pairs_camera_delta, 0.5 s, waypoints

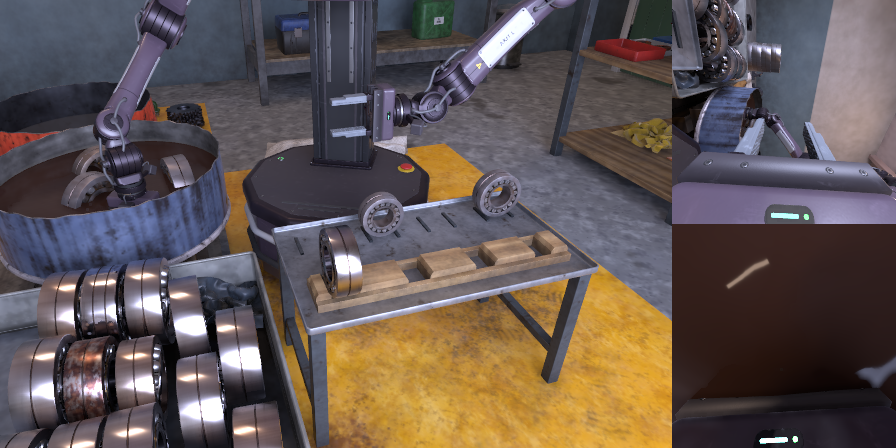R -476 32 1224, 1 85 52, 99 6 -12, 34. L 1 -220 1025, -96 16 -23, -1 -85 -52, 56. Base. Camera 872, -1 -85 -52

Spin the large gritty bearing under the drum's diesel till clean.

R: position x=+2 y=+8 z=+7 rotation rx=+0.5 ry=+54.0 rz=+32.6 grip=+25 | L: position x=+0 y=+0 z=+0 rotation rx=+0.0 ry=+0.1 rz=-0.1 | base forward=+0 left=+0 turn_left=+0.0
